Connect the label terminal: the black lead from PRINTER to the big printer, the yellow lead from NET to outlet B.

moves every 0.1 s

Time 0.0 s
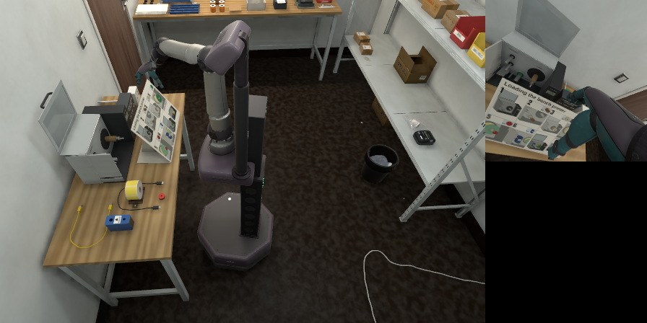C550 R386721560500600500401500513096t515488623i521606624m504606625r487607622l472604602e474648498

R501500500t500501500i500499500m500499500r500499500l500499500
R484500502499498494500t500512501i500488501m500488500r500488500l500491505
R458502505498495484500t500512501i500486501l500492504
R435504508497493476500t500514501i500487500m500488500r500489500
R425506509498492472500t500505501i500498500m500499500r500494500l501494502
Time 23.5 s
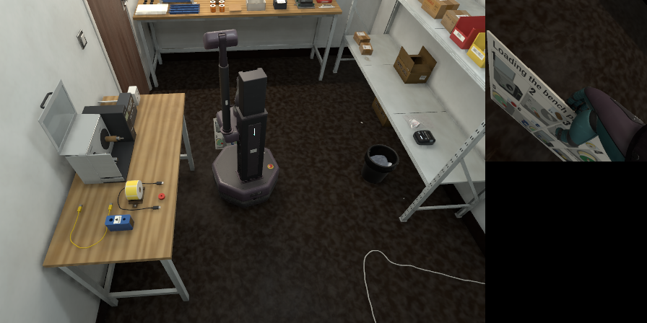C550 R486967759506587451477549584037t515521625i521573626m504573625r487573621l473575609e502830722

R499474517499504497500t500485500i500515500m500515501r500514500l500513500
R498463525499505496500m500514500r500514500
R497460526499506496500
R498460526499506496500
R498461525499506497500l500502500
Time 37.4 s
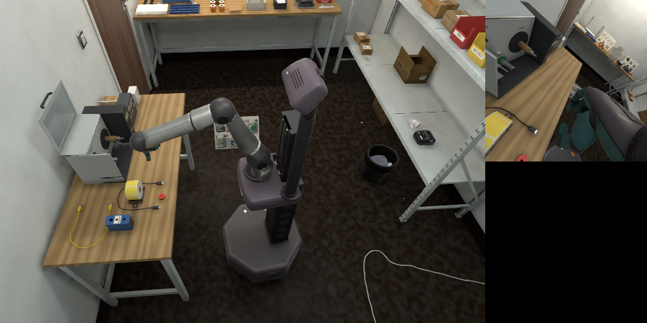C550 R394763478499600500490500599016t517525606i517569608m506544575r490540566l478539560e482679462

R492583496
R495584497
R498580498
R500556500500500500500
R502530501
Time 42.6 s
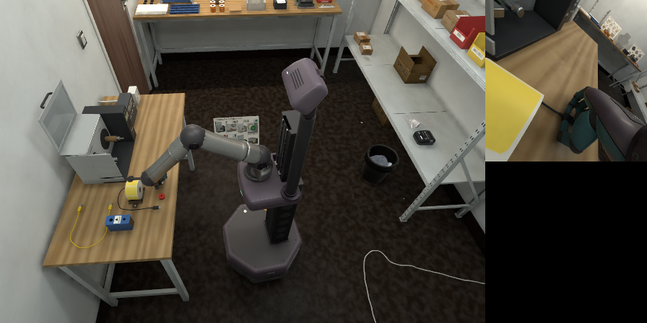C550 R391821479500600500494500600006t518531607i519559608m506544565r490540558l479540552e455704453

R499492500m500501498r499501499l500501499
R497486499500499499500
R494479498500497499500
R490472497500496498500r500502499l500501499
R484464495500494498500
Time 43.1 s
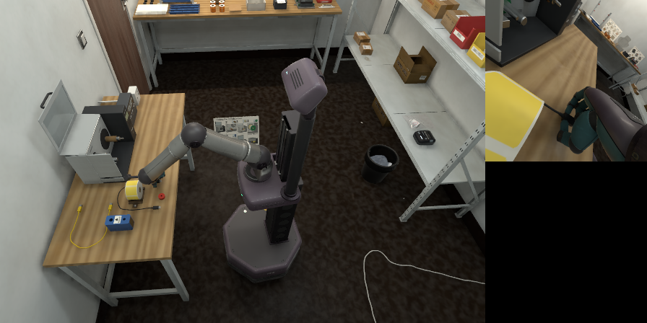C550 R389815478501600500492500600006t518531607i518559608m506545563r490542557l478541551e456701454

R479457494500492497500e507489510
R474451492500490497500e506490510
R471446491501489496500e504493509
R467441488501487496500e503495506
R466437487501486495500e501498505
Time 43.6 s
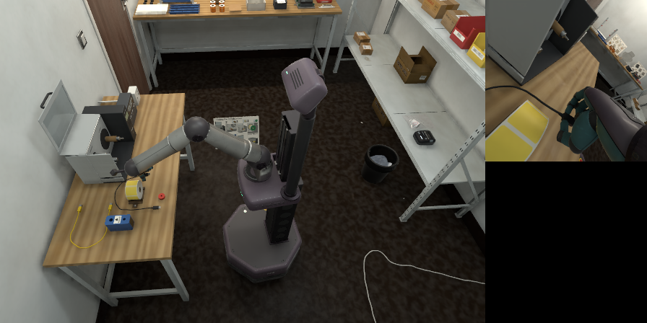C550 R378795474506600501478500598006t518531607i518559608m506545563r490543556l478542551e459697457

R467433485501483495500e500499504
R470431485502482494500e500499503
R476429484502480495500e503496502
R482428484503478495500e505494502
R491427483503476495500
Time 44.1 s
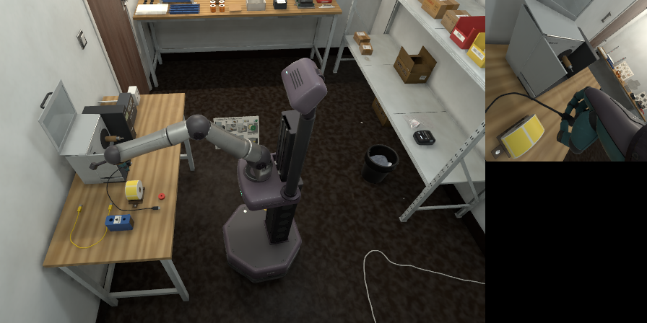C550 R366767467513599507453500588006t518531607i518559608m506545563r490543556l478542551e460696459

R500427483503474495500
R511427482503472496500
R520428482503471497500
R528430482504470497500
R533431483504470497500
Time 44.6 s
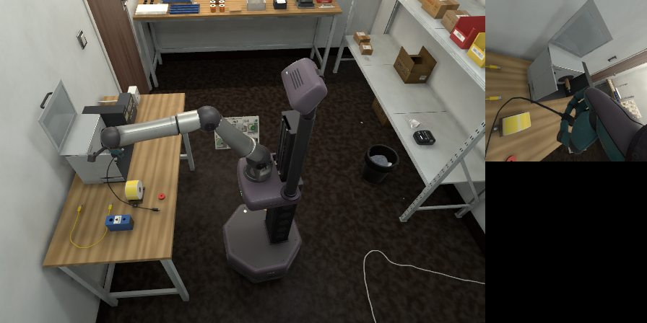C550 R370737460514598517423500563006t518531607i518559608m506545563r490543556l478542551e472685461

R537432483504469498500
R539432484503469498500
R538432486503469499500
R535432488503471499500
R528436491502474499500
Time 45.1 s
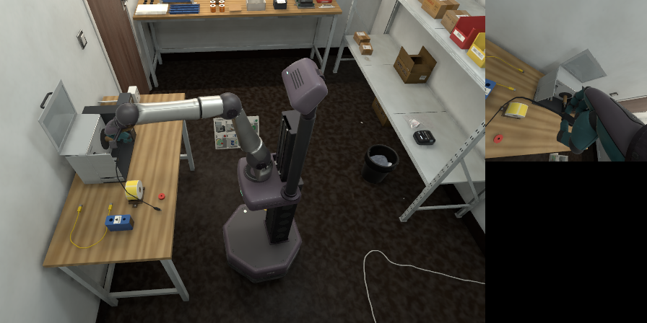C550 R385709454506596527403500524006t518531607i518559608m506545563r490543556l478542551e491675466

R523441492502477499500
R517449495501481499500
R512456496501484500500
R507465499500488500500
R504474499500492500500
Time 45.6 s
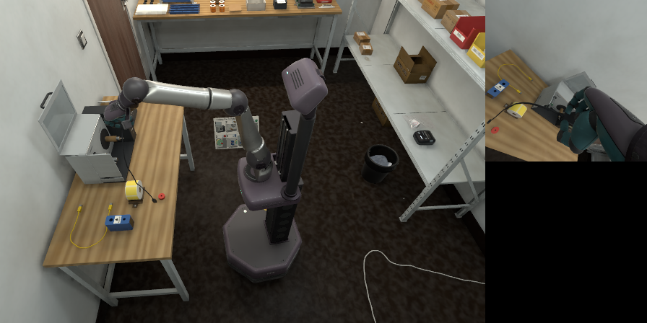C550 R391688451499595530400500496006t518531607i518559608m506545563r490543556l478542551e495673468

R501484501
R501492501500498500500
hold
hold
hold
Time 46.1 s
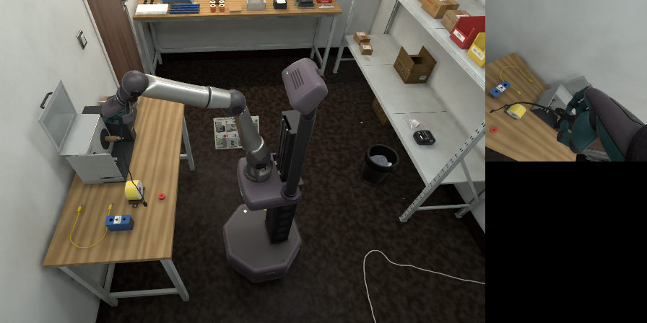C550 R392684451498595530400500492006t518531607i518559608m506545563r490543556l478542551e494674468

hold
hold
hold
Rt499501498i501494497
hold
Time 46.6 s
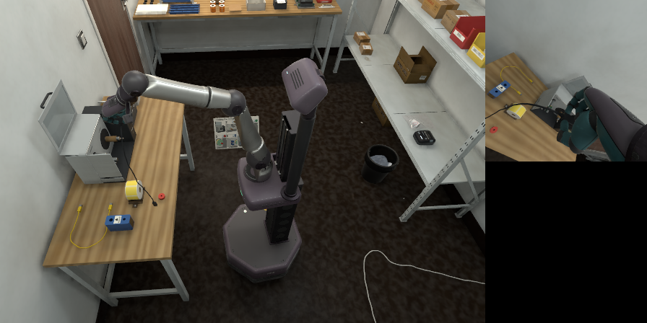C550 R391684451498595530400500492006t518531607i518559608m506545563r490543556l478542551e494674468

hold
hold
hold
hold
hold
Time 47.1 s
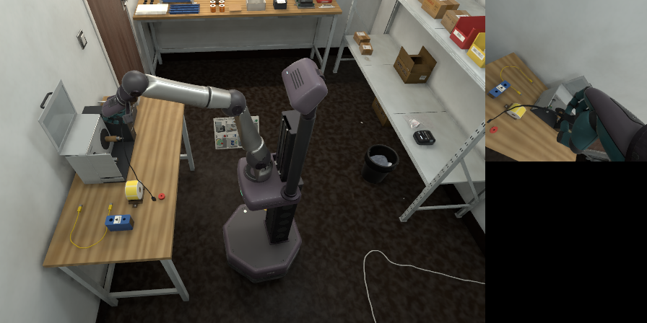C550 R391684451498595530400500492006t517530606i518558608m506545563r490543556l478542551e494674468

hold
hold
hold
hold
hold
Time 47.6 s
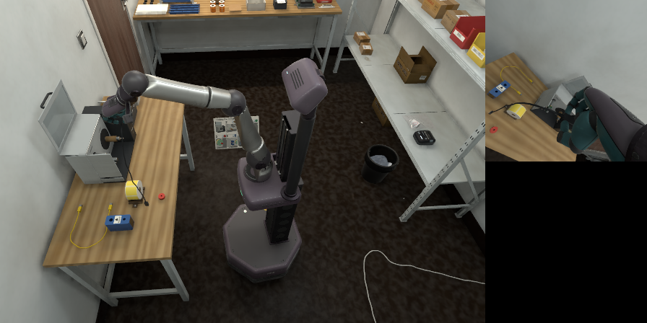C550 R391684451498595530400500492006t517530606i518558608m506545563r490543556l478542551e494674468

hold
hold
hold
hold
hold
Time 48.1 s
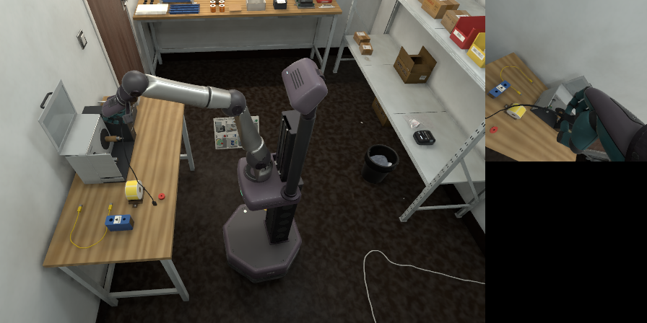C550 R391684451498595530400500492006t517530606i518558608m506545563r490543556l478542551e494674468

hold
hold
hold
hold
hold
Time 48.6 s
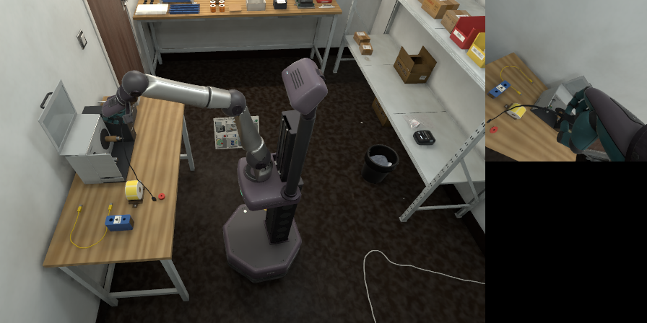C550 R391684451498595530400500492006t517530606i518558608m506545563r490543556l478542551e494674468

hold
hold
hold
hold
hold
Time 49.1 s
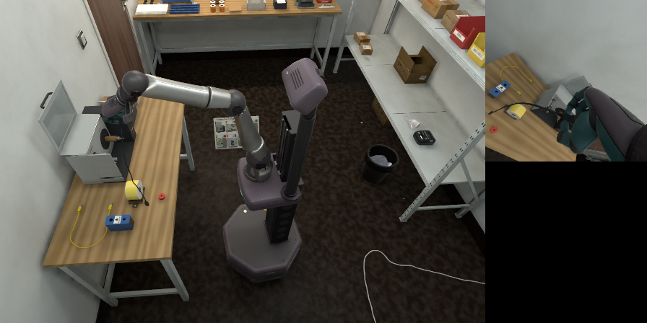C550 R391684451498595530400500492006t517530606i518558608m506545563r490543556l478542551e494674468

hold
hold
hold
B500499501
B500492502
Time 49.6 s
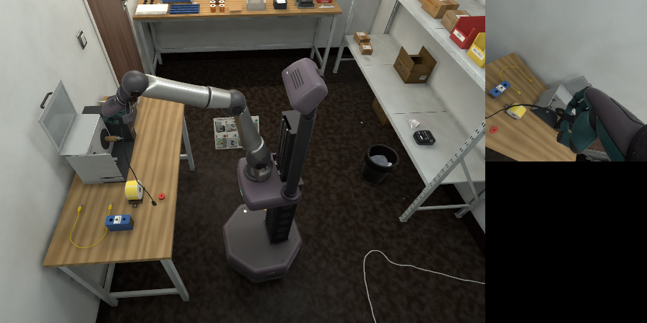C550 R391684451498595530400500492006t517530606i518558608m506545563r490543556l478542551e494674468

B500481504
B501470505
B502460507
B502451509
B502444511
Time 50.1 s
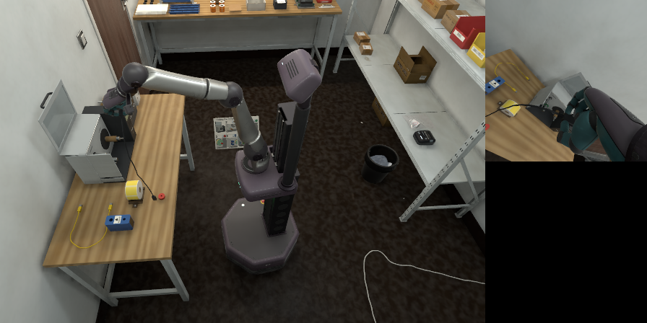C550 R388684464497595530400500490006t517530606i518558608m506545563r490543556l478542551e490674483

B503438511
B503433512
B503430513
B503429513
B503430513
